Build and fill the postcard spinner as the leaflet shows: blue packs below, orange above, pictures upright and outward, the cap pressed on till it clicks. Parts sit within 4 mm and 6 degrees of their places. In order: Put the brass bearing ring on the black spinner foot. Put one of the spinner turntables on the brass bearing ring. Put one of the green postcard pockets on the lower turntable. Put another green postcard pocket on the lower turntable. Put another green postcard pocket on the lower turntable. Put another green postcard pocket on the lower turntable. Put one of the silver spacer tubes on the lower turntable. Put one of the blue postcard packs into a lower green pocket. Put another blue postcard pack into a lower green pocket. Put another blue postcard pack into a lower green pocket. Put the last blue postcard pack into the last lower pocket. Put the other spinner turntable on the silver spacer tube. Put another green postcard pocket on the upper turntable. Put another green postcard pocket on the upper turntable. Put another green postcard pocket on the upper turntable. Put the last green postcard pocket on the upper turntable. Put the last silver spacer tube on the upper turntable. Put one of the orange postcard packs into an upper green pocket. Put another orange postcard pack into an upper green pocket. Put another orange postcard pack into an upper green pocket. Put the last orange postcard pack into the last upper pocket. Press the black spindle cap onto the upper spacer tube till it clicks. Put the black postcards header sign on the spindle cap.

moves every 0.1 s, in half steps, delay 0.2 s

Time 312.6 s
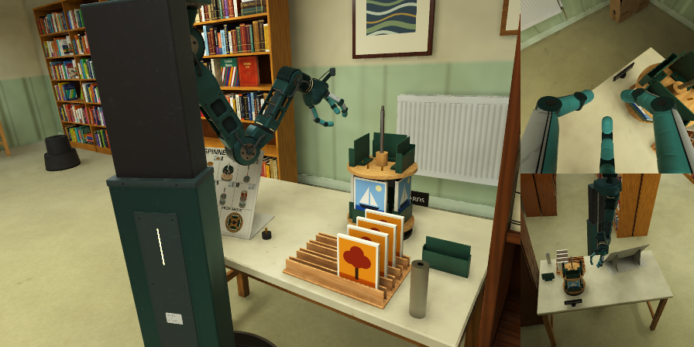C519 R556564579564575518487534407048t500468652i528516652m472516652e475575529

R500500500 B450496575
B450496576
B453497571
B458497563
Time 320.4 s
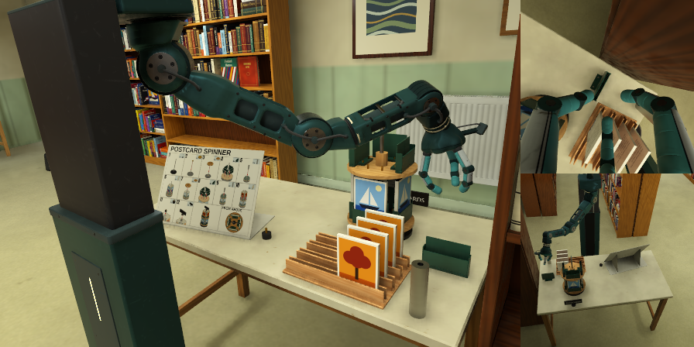C519 R611595470520597484438500421048t500468652i528516652m472516652e524555461

R498542499e500542500
R498540499e500540500
R500536500e500538500
R500540500e502540501
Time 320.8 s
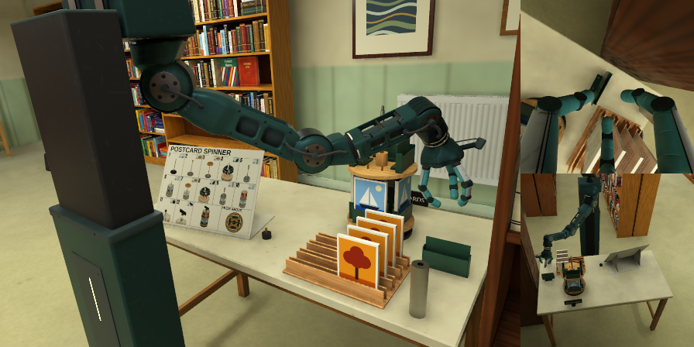C519 R611603470520597484438500422048t500468652i528516652m472516652e524563461

R499540502e502540501
R500540500e500540500
R500540500e500540500
R500540500e500540500
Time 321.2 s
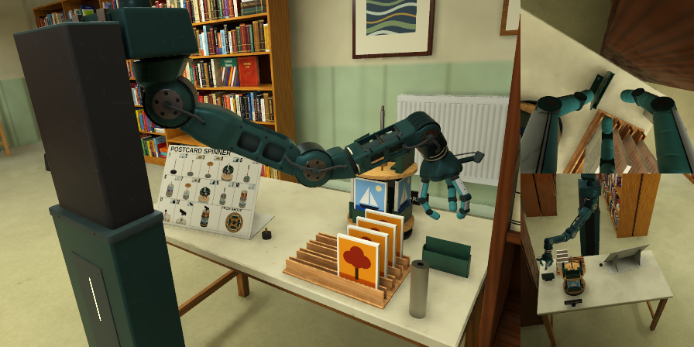C519 R611612470520597484438500422048t500468652i528516652m472516652e524572461

R500534500e502538501
R500524500e504536501
R500512500
hold
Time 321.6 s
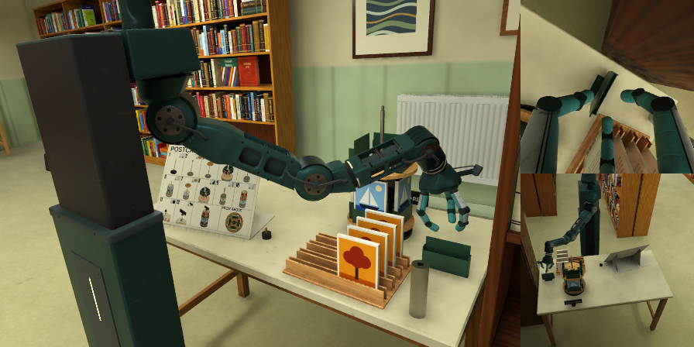C519 R611619470520597484438500421048t500468652i528516652m472516652e524580461

hold
hold
hold
R496514495
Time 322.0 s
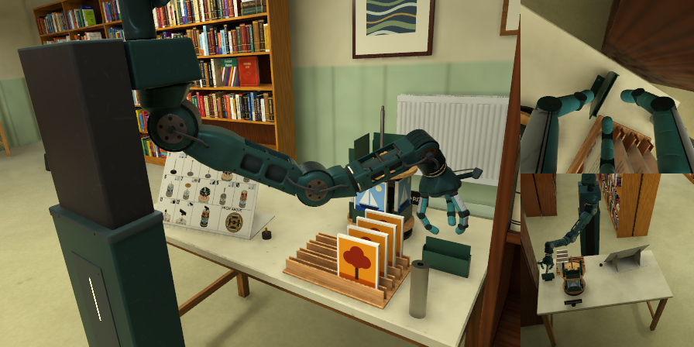C519 R611620470520597484438500422048t500468652i528516652m472516652e524581461

R492528490
R492548490
R496560495
R496564499
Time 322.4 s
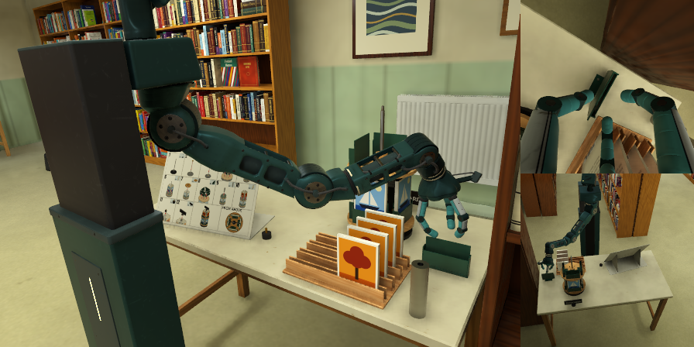C519 R610624469520597484438500421048t500468652i528516652m472516652e522584460

R500558500t500503500i498499500m502499500
R500546500t500502499
R500536500t500507498i491495497m509495497
R500524500t500501500i499500500m501500500
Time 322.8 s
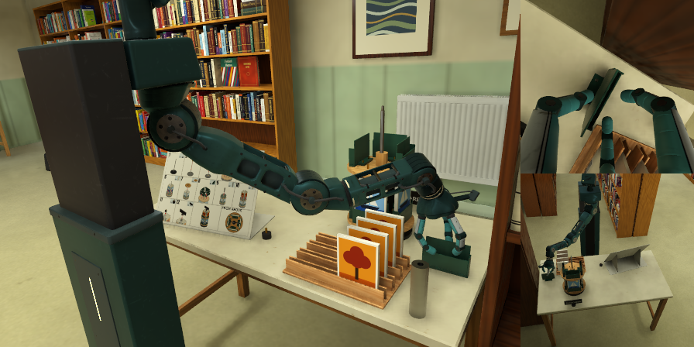C519 R609637469520597484438500422046t500469652i527516652m473516652e521586460

R499516502t500505499i494497498m506497498
Rt500498502i503502502m497502502
Rt500499501
hold
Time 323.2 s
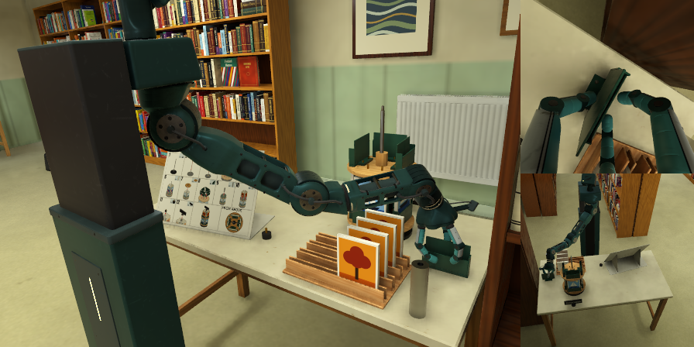C519 R609641469520597484438500422036t500473651i523513651m478513651e521586460

Rt500499500
Rt500503500i498499500m502499500
R500502500t500505500i496497500m505497500
Rt500505500
Rt500505500i496497500m505497500
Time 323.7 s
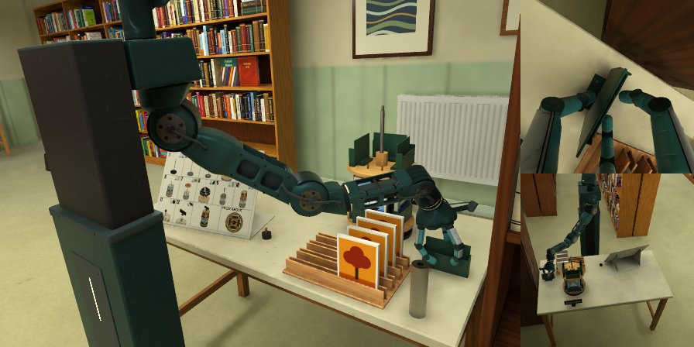C519 R609641469520597484438500422039t500473652i525514653m475514653e521586460

Rt500505500i496497500m505497500
Rt500505500i496497500m505497500
Rt500500499i495497500m501500500
Rt500499499i495497499
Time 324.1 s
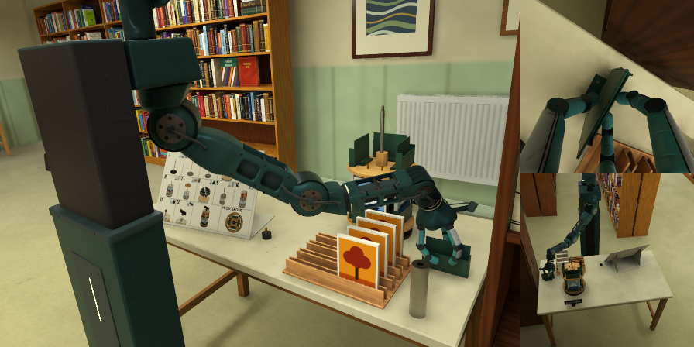C519 R609642469520597484438500421028t500478653i520511653m481511653e521586460

Ri494497499
Rt500505499i496498498m506497498
Rt500512496i491494495m513493494
Rt500517493i485491491m519489490
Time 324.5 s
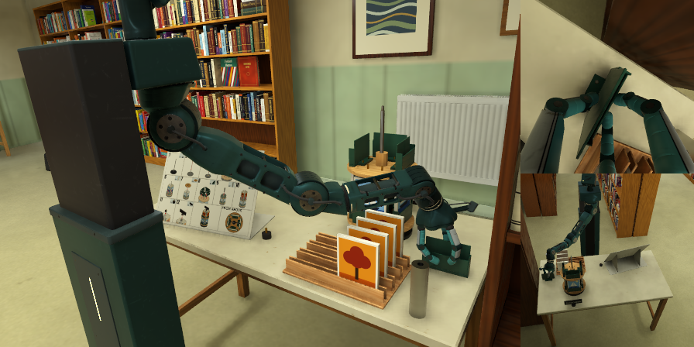C519 R609642469520597484438500422024t500477653i516509653m483510652e521586460

Rt500518492i483490490m517490490
Ri485491491m514491492
R500492500t500517492i485491491m514492491e502492501
R500480500e502478501
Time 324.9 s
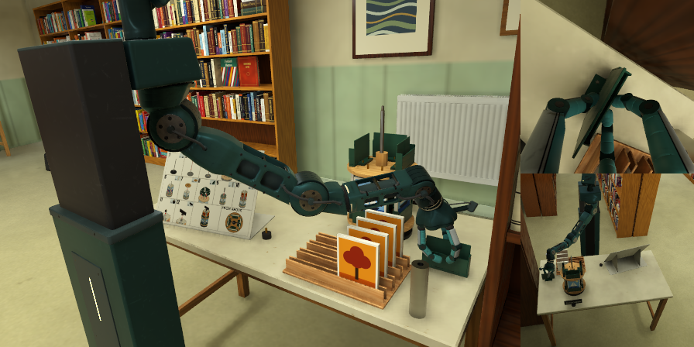C519 R609642469520597484438500421018t500477653i513507651m487507650e521586460

R500462500e502462501
R498450499e500454500
R498442499e500452500
R500442500e502452501
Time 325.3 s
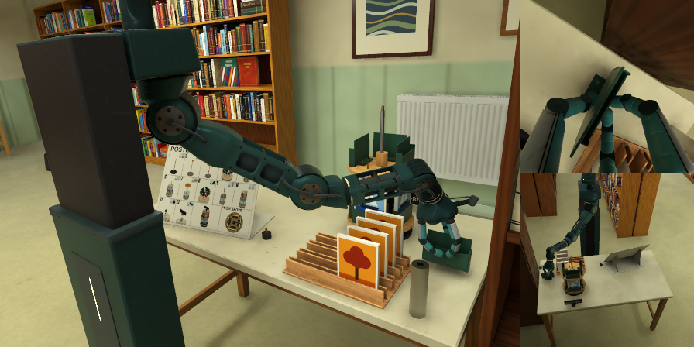C519 R609633469520597484438500421016t500476653i511506650m489506649e521580460

R500450500e502454501
R500454500e502454501
R500454500i488492492m511493493e500454500
R500454500e502454501
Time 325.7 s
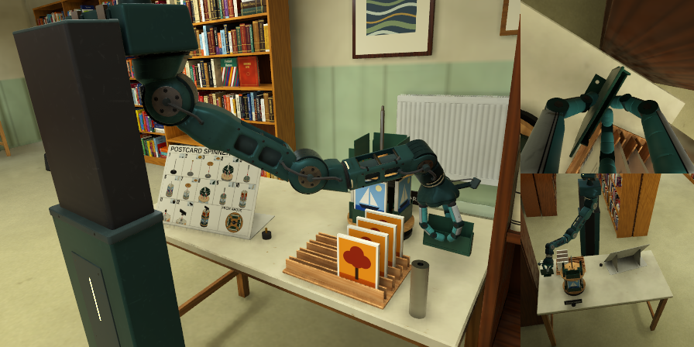C519 R609622469520597484438500422016t500476653i511506650m489506649e521570460

R500456500e502454501
R500458500e500454500
R500466500e500454500
R499480502i488492492m511492494e500470500
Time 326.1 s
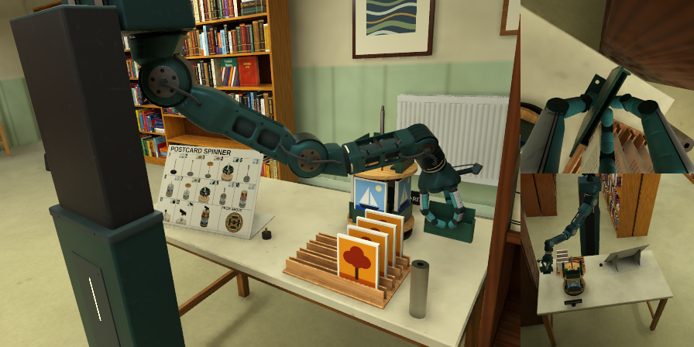C519 R609613469520597484438500422016t500476653i511506650m489506649e521560460

Rt500519492i488492492m511492494e500490500
Ri488492492m511492494
R500498500i489492492m510492493
Ri489491492m510492493
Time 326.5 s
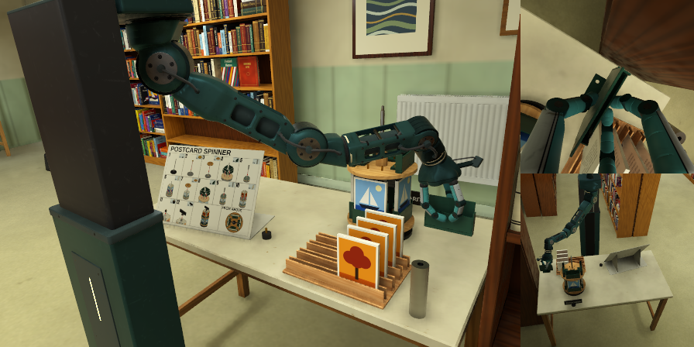C519 R609612469520597484438500421016t500476653i511506650m489506650e521556460

Ri489491492m510492493
R497490501i489491492m510492493
R496474502499498502500i490491493m510492493
R485458512i490491493m510492493
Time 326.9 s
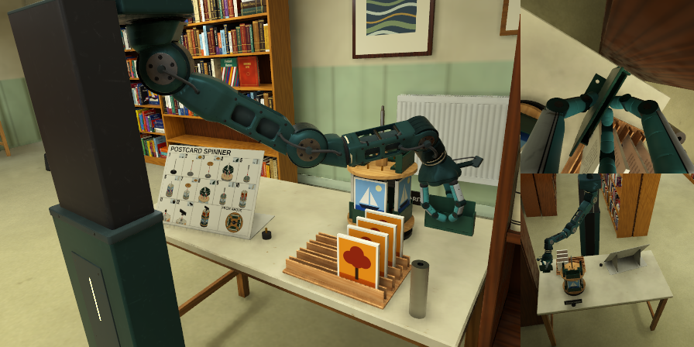C519 R609611469520597484438500422016t500476653i511506650m489506650e520557460

R466450526498498503500i490491493m510492493
R444446542497498505500i490491493m510492493
R429436556497498505500i490491493m509491493
R421430565i490491493m509491493
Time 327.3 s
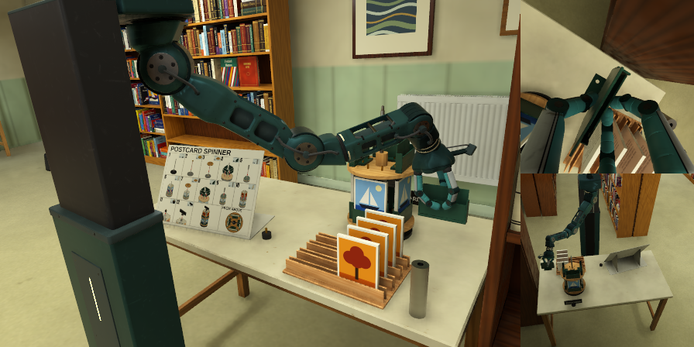C519 R603602473519597483439498420016t500476653i511506650m490506650e517561463

R421428568497500501500i490491493m509491493
R424430572i491491493m509491493
R426432578498500499500i491491493m509491493
R433442587499502497500i491490493m509491493
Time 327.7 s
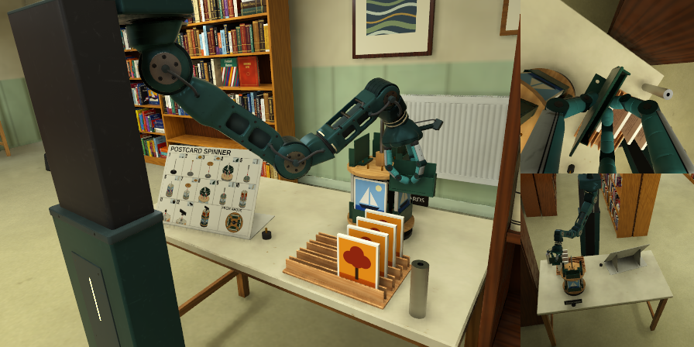C519 R585585490519596482440497420016t500476653i511506650m490506650e511566471

R444456599501502498500t500520491i491490493m509491493
R459474602503502499500i491490493m509491493
R476494594503502499500i491490493m509490493
R490510573503502499500t500519492i488493492m512493492
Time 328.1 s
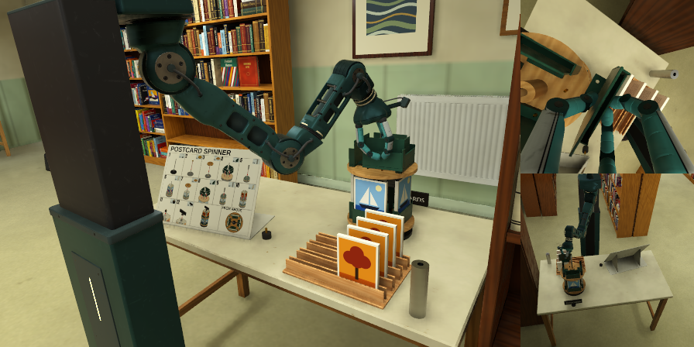C519 R574577510521596483439499421015t500476653i511506650m490506650e507566482

R500516548
R502512526503500499500
hold
hold
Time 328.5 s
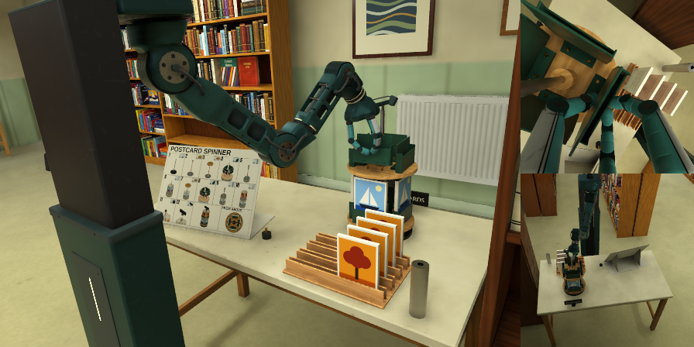C519 R574580519521596483438500421015t500476653i510506649m490506649e506565488

R500500500
hold
R499502497504500498500
R499504494508498496500
R497508493511496495500
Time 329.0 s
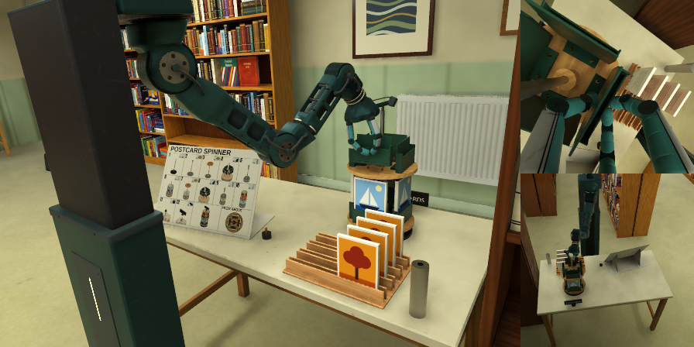C519 R574580519521596484438501421015t500476653i510506649m490506649e505565488

R497508493508498496500
R498510496505498496500
R498512499
R498512499
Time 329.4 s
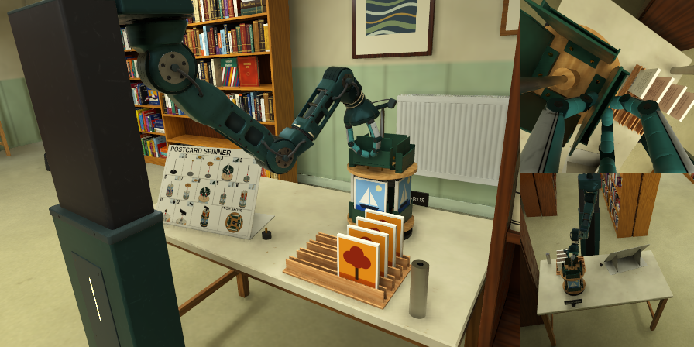C519 R574582518525596490440507420015t500476653i510506649m490506649e503569484

R500510500
R500512500
R500512500
R500510500
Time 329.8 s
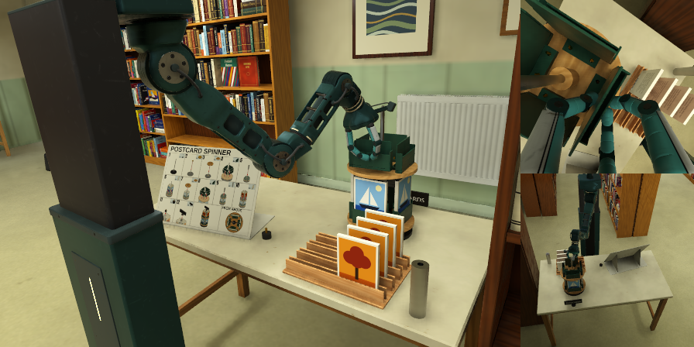C519 R574585518525596491440508420015t500476653i510506649m490506649e502570484

R500510500
hold
hold
hold
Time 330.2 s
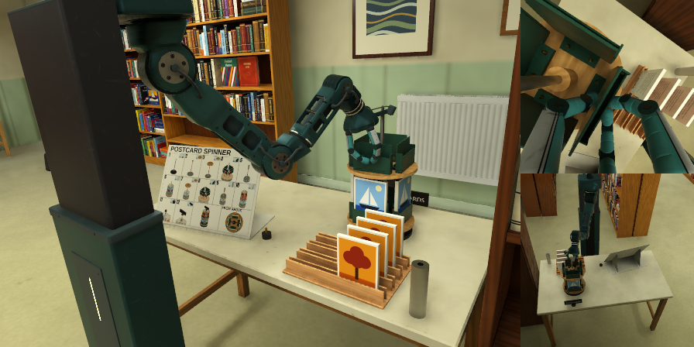C519 R574587518525596491440508420015t500476653i510506649m490506649e501571483

hold
Rt500514494i494497496m506497496
Rt500502498i506504501m493504501
Rt500494499i516509503m484509503
R500500500t500492499i518510503m482510503
Rt500491500i517510503m484509503
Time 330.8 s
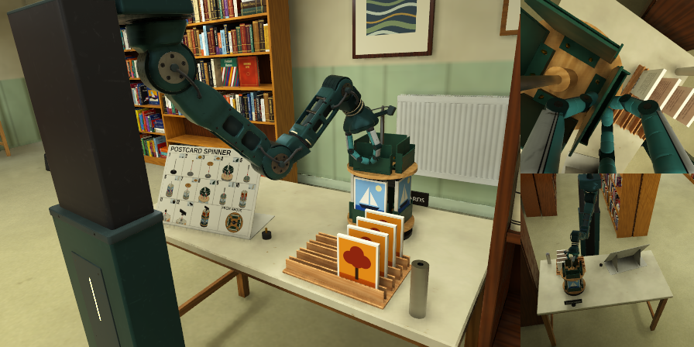C519 R574587518525596491440508420023t500474652i515508650m485509650e501571483

Rt500496500i507504501m493504501
hold
R500496500t500501500i499499500m501500500
R500484500
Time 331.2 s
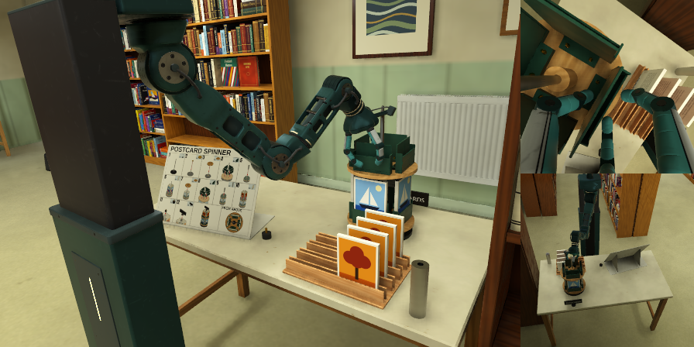C519 R574587518525596491440508420050t500467652i529517653m471517653e501571483

R500468500
R500448500
R500432500
R500430500
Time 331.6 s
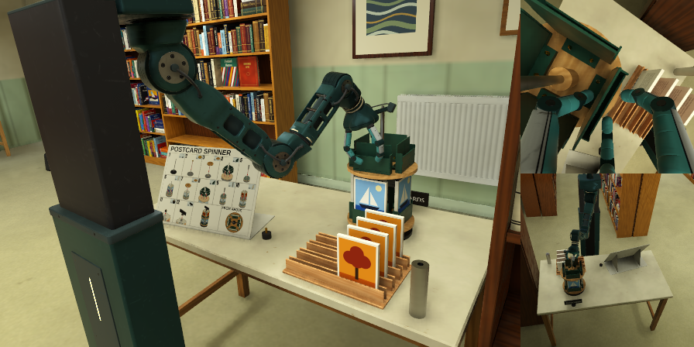C519 R574582518525596491440508420048t500468652i528516653m472516652e504568485

R499442497t500497500i503501500m497501500
R500462486499502502500
R500480467498502503500t500497500
R503494442497504505500
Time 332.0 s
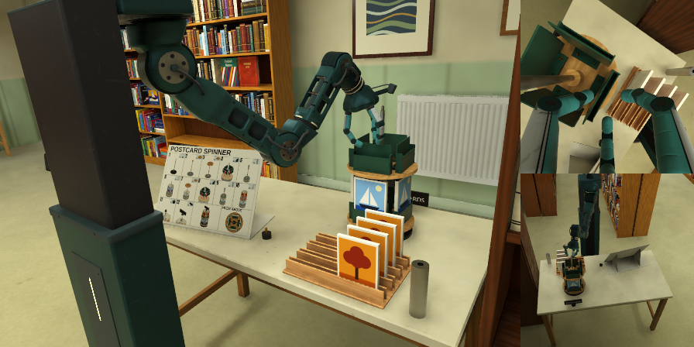C519 R574569517525596491440508420052t500466652i530517653m470517652e508562487

R503502420494504508500
R503516401495504511500
R505528391494502513500
R505540388495502511500
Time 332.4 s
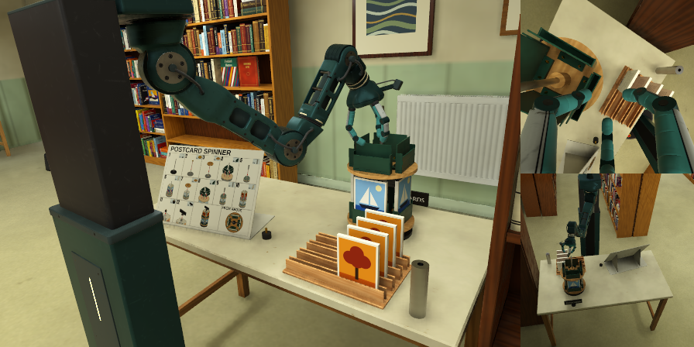C519 R574568504521597488438503422054t500464652i531518653m469518653e511563479

R505550391497500512500
R506556393498500511500
R506558393501500510500
R506558393503500509500
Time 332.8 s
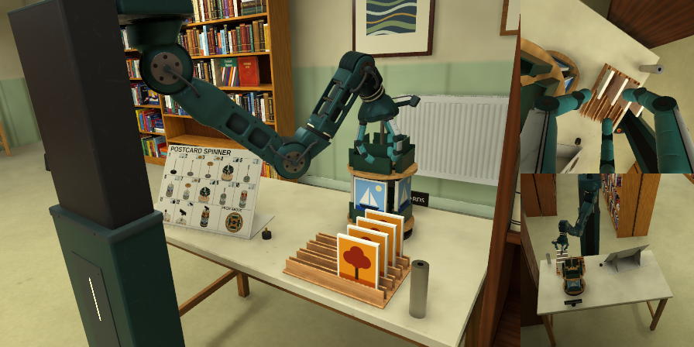C519 R575579478512598485438495422054t500464652i531518653m469518653e511568465

R507558395504500508500
R507560395506500506500
R507560395508502506500
R507558395511506505500
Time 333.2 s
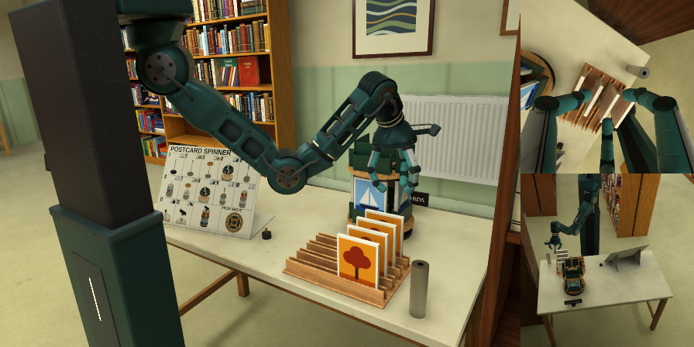C519 R576590458506599487438494422054t500464652i531518653m469518653e508571452

R507558399512508503500
R506558415512508503500
R505554438511508505500
R504544464
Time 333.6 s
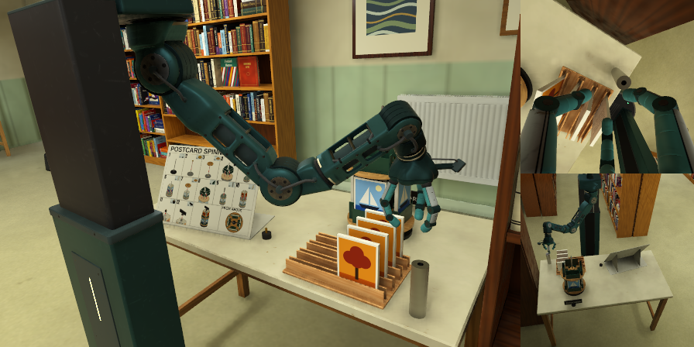C519 R577602437502600496435498424054t500464652i531518653m469518653e506571440

R503532485502502501500
R499518497
R499506502
hold
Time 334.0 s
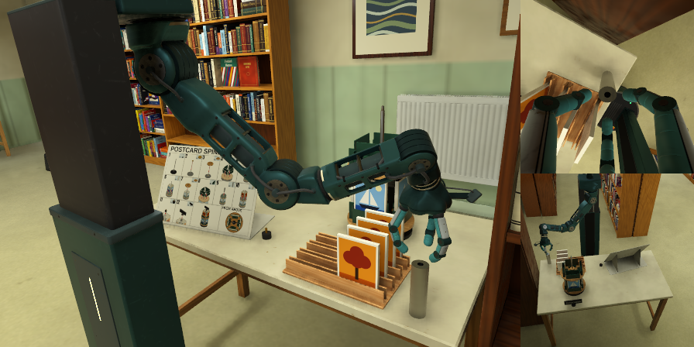C519 R578611430500600500433500426054t500464652i531518653m469518653e505571437

hold
R500514500
R498530499501502498500
R498544499
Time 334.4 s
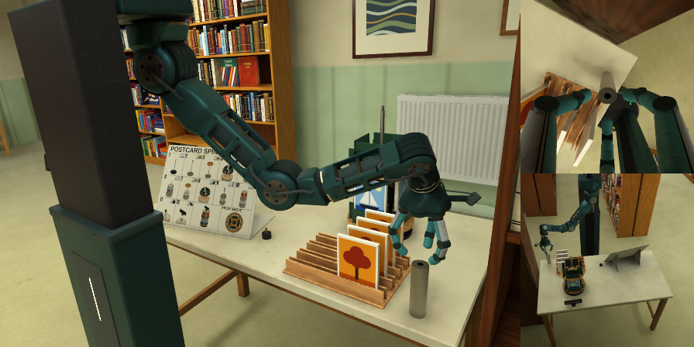C519 R578611430500600500433500426054t500464652i531518653m469518653e505571437

R500550500t500503500i497498500m503499500
R500548500t500505500i495497500m504497500
R500538500
R500524500t500501500i498499500m501499500
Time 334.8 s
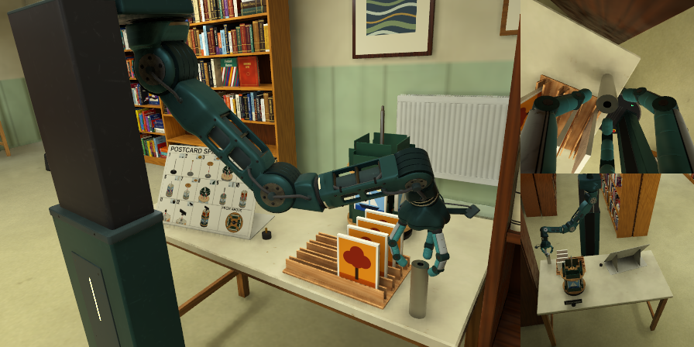C519 R578621430500600500432501427052t500466652i530517653m470517652e503573438

R500516500t500504499i494497498m506497498
Rt500502500i499500500m502499500
Rt500503499i496498499m504498499
Rt500500501i502501501m499501501
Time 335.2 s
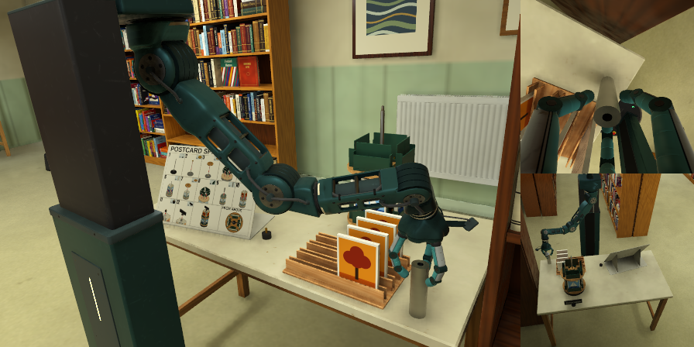C519 R578626430500600500432501427041t500470652i524514652m475515652e503573438

hold
Rt500501501i499499501m501499501
R500502500t500505500i496498500m504498500
Rt500506500
Rt500506500i495497500m505497500
Rt500505500i498499500m504498500
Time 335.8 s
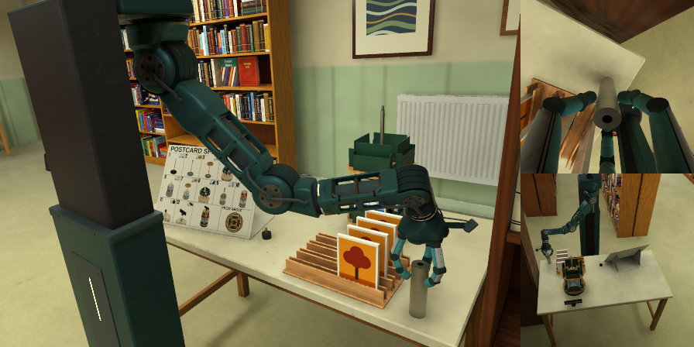C519 R578626430501600500432501427034t500475653i522513653m478513652e503573438

Rt500502499i498499499m501499499
Rt500505498i493496497m507496497
Rt500509496i488493494m512493494
Rt500511495i485492493m514492493
Rt500511495
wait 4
R499498502
hold
hold
hold
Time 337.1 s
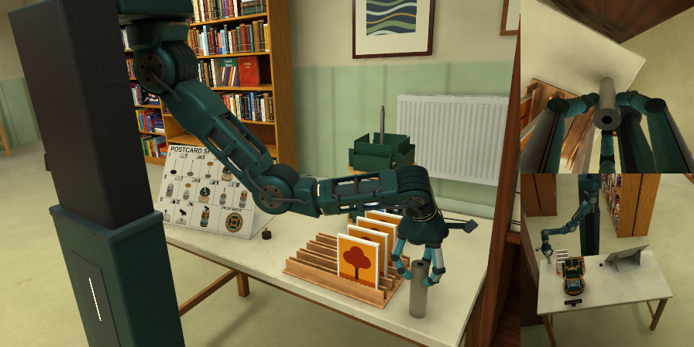C519 R578626430501600500432501427029t500478652i520512652m480512652e503573438

R498482499
R499462502
R503440514498496499500
R507424529497494498500
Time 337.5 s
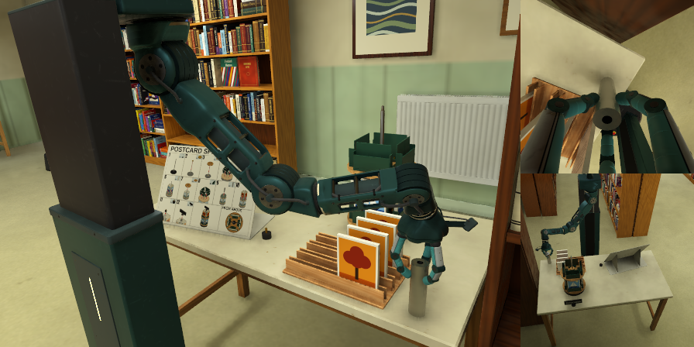C519 R577622430501600500432501426029t500478652i520512652m480512652e503573438

R508410549496492499500
R508402563496490499500
R509402573496492499500
R511404574496496502500
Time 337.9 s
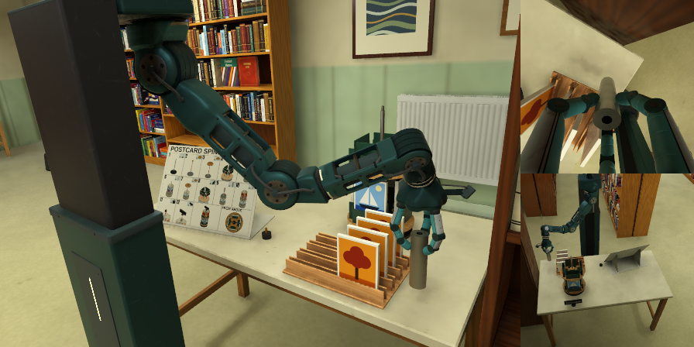C519 R579603441502600497437499422029t500478652i520512652m480512652e507571442

R511404577498498503500
R511404577499500504500
R512406580501502506500
R512408580500504507500
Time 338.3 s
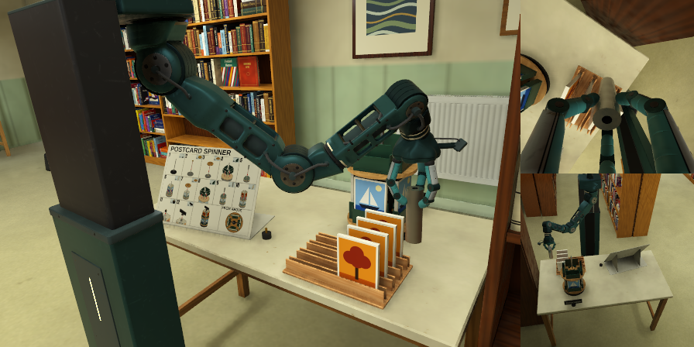C519 R581586455500600495438497422029t500478652i520512652m480512652e515563449

R511408582501504506500
R512410583501506506500
R512410583502506504500
R512410583502504504500
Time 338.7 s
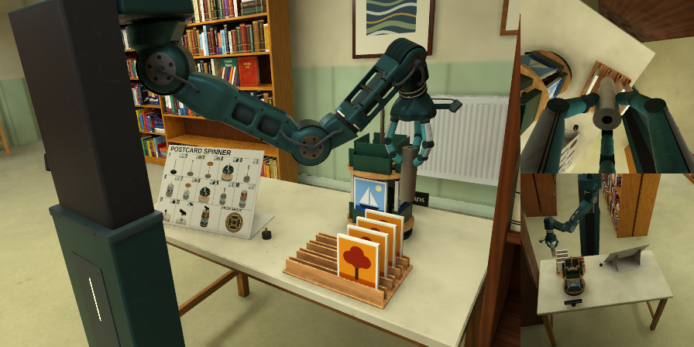C519 R584565475495600496435494424029t500478652i520512652m480512652e524550459

R511410584503504502500
R510412586503504502500
R507414587504502501500
R506414588503502499500
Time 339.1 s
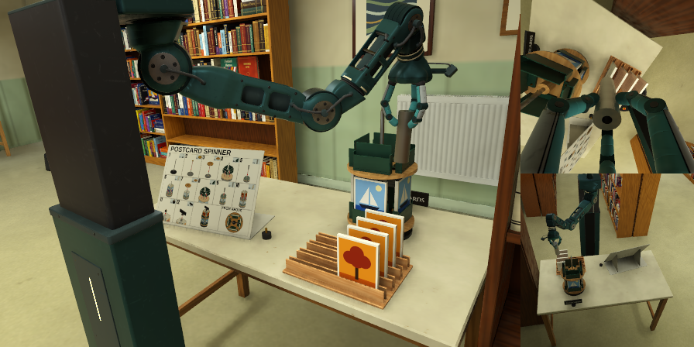C519 R587546493493600498433494426029t500478652i520512652m480512652e530534470

R505418590504502498500
R503422593503500495500
R500428598504500493500
R496438600503498492500
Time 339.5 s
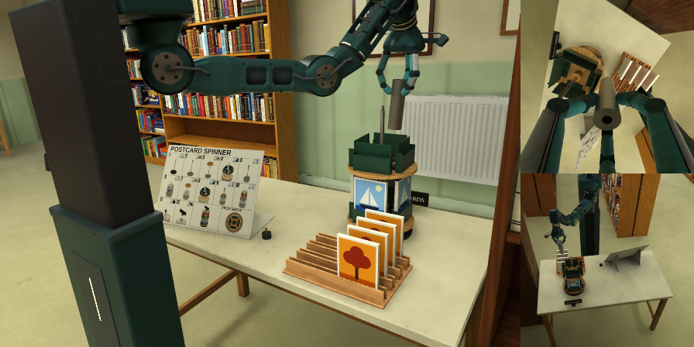C519 R588532509494600500433496426029t500478652i520512652m480512652e532516481

R491454593501496491500
R490468580501496491500
R493484558500498493500
R496494536
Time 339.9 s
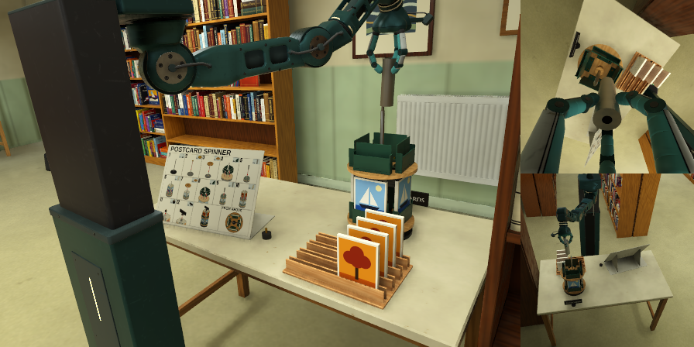C519 R587522529499600501434500425029t500478652i520512652m480512652e527503492

R499498516
hold
R498498499501500498500
hold
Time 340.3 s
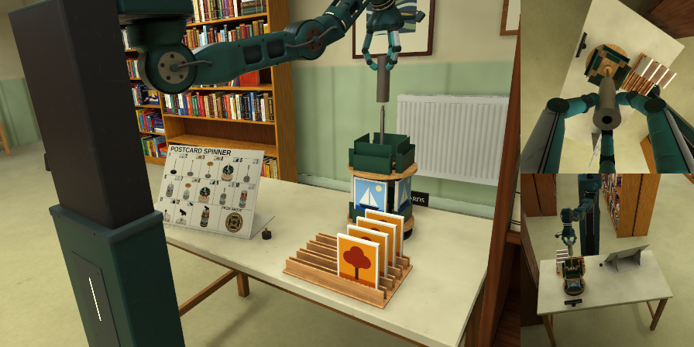C519 R587522534500600501434501425029t500478652i520512652m480512652e526500495

R498498499
hold
R498502499
R498506499499500502500
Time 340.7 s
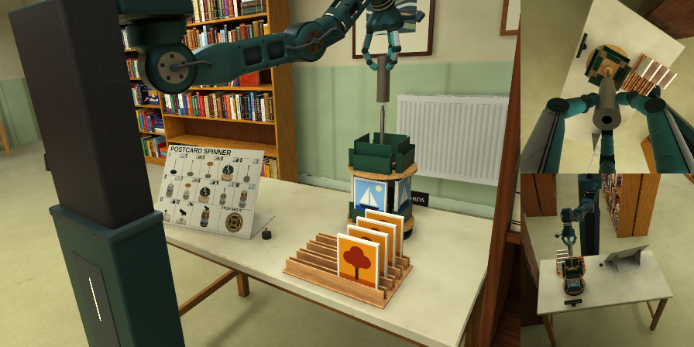C519 R587522534501600501434502425029t500478652i520512652m480512652e526502495

R498510499
R498510499
R498510499
R498508499
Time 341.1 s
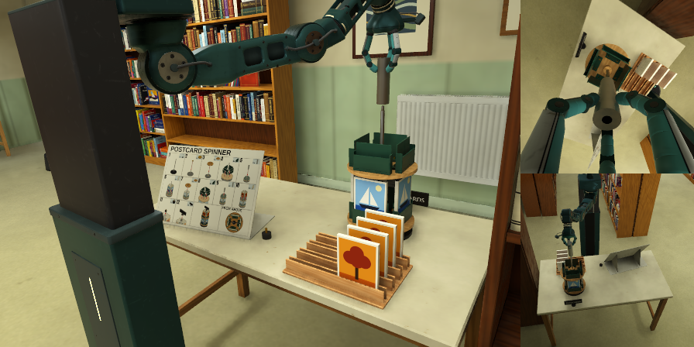C519 R587524534500600501434501425029t500478652i520512652m480512652e526503495

R498508499
R498510499
R500510500
R500508500
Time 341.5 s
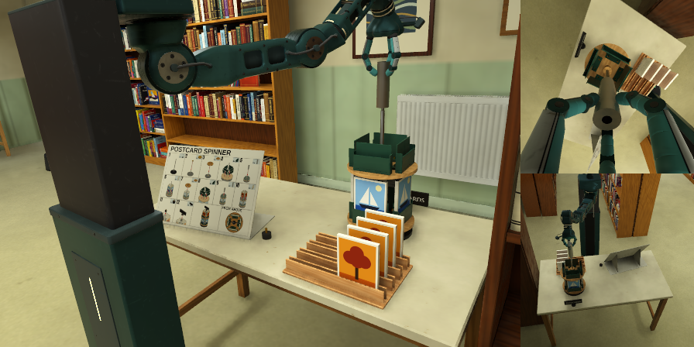C519 R587526534500600501434501425029t500478652i520512652m480512652e526506495

R500508500
R498510499
R498510499
hold
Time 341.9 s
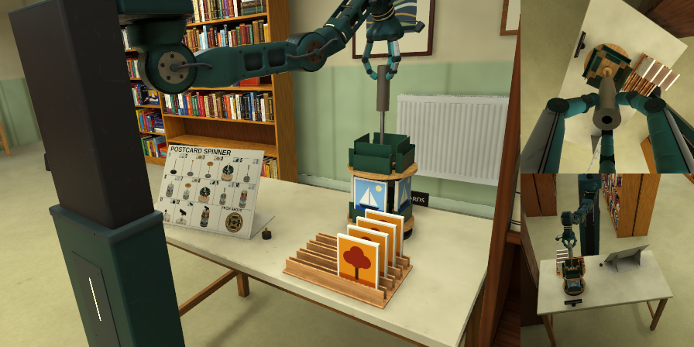C519 R587529534500600501434501425029t500478652i520512652m480512652e526508495

hold
hold
R498514499
R498532499
